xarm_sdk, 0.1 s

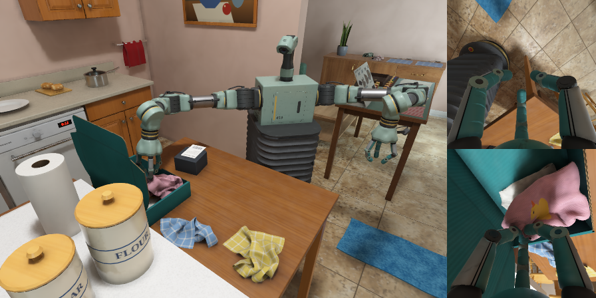R 434 -654 133, 17 -16 -97, 26 96 -11, 2, tips 0 -6 146, 11 6 141, -5 8 147. L 434 277 130, 0 0 -100, 86 50 0, 36, tips 0 26 146, 23 -13 147, -23 -13 147. Base. Camera 1279 -454 710, -86 9 -50, 11 99 -1
right.set_servo_cartesian([434.3, -653.9, 133.3, -173.3, 11.9, 166.4])
right.set_gripper_position(13)
right.move_thumb(0.0, -5.5, 146.3)
right.move_index(10.8, 6.5, 140.6)
right.move_middle(-5.1, 7.5, 147.1)
left.set_servo_cartesian([433.8, 277.0, 130.1, -180.0, -0.3, 120.1])
left.set_gripper_position(218)
left.move_thumb(0.0, 25.8, 146.4)
left.move_index(23.0, -13.4, 146.8)
left.move_middle(-22.8, -12.9, 146.5)
base.move(0.0, 0.0, 0.0)

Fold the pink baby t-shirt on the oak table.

right.set_servo_cartesian([423.1, -642.4, 170.7, -170.8, 15.8, 167.0])
right.set_gripper_position(183)
right.move_thumb(0.0, 24.3, 124.1)
right.move_index(-10.3, -6.3, 124.9)
right.move_middle(29.5, -16.8, 111.4)
left.set_servo_cartesian([434.1, 276.7, 130.0, -180.0, -0.4, 120.1])
left.set_gripper_position(220)
left.move_thumb(0.0, 25.9, 146.4)
left.move_index(23.8, -13.9, 146.8)
left.move_middle(-23.0, -13.2, 146.7)
